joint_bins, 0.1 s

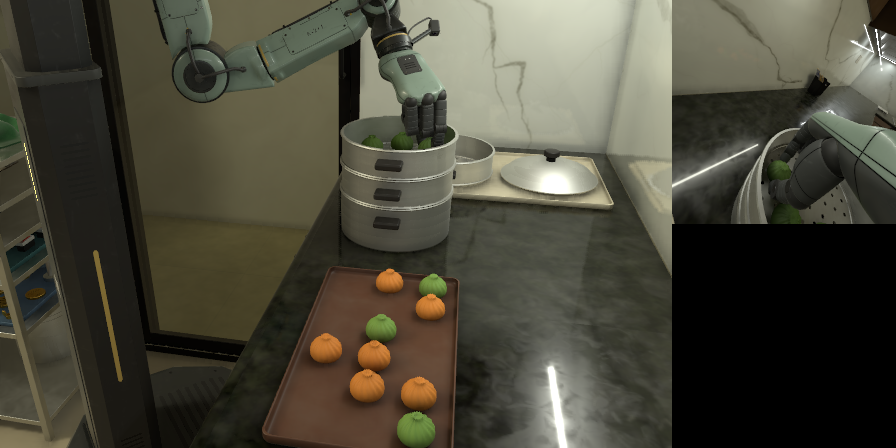R joints 26 3 112 -36 -97 71, 445 -303 978, 14 -6 -99, -25 -97 2, 18, tips 20 31 149, 20 81 150, 8 54 78, -13 51 69. Torso joints 779. Base. Camera -247 -1131 1336, 46 77 -44, 86 -52 0

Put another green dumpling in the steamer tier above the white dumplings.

128 128 128 128 128 128 6 128 128 128 128 128 128 128 128 128 128 128 128 128 128 128 128
